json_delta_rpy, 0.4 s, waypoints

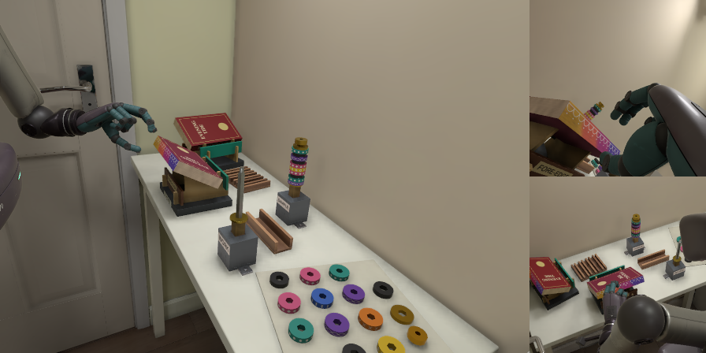R 375 227 159, 71 -48 -52, 58 -3 81, 44, tips 15 17 124, 23 76 126, 6 77 125, -10 40 66, -22 39 60. Camera 325 -567 414, 39 83 -40, 92 -39 8

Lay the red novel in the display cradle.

{"done": true}
